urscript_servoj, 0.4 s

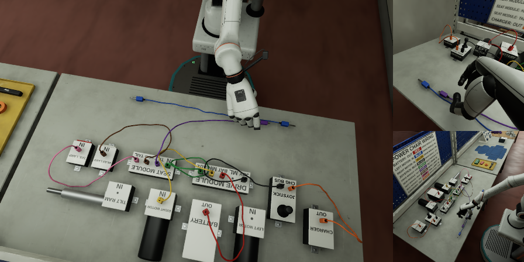R joints -9 5 136 85 27 -87, 516 214 921, -9 42 -90, 97 23 1, 12, tips 25 43 155, 25 90 157, 9 62 106, -14 57 94, -30 55 85. Torso joints 505. Base. Camera 968 47 1790, -37 -6 -93, -18 98 1
servoj([-0.1563, 0.0927, 2.3781, 1.4851, 0.4641, -1.5101])
rq_move(233)
set_thumb([0.025, 0.043, 0.155])
set_index([0.025, 0.090, 0.157])
set_middle([0.009, 0.062, 0.106])
set_ring([-0.014, 0.057, 0.094])
set_little([-0.030, 0.055, 0.085])
set_torso([0.505])
set_base([0.000, 0.000, 0.0000])

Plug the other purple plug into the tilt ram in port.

servoj([-0.1917, 0.1443, 2.4034, 1.7079, 0.4534, -1.7144])
rq_move(234)
set_thumb([0.024, 0.043, 0.155])
set_index([0.025, 0.091, 0.156])
set_ring([-0.014, 0.057, 0.093])
set_little([-0.030, 0.056, 0.084])
